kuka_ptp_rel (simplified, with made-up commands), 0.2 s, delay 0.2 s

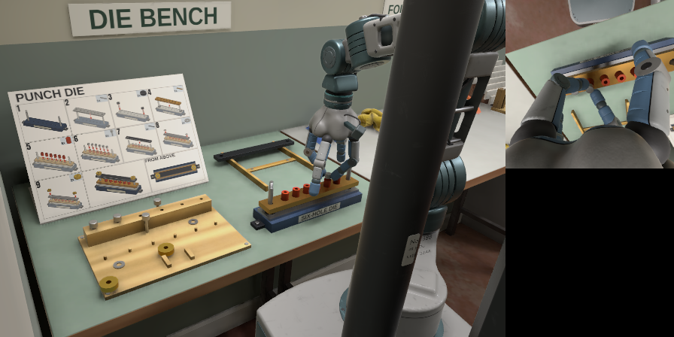R joints 46 -50 -13 132 0 62 -36, 417 -107 86, 0 0 -100, 78 63 -1, 10, tips 0 -15 157, 97 0 156, 0 15 156, -97 0 156. Torso joints 498. Base. Camera -296 411 514, 81 -37 -44, -40 -92 4

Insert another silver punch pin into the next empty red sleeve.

PTP_REL {A1 0.00, A2 0.02, A3 0.10, A4 0.05, A5 -0.01, A6 -0.14, A7 -0.01}
GRIP(0.0)
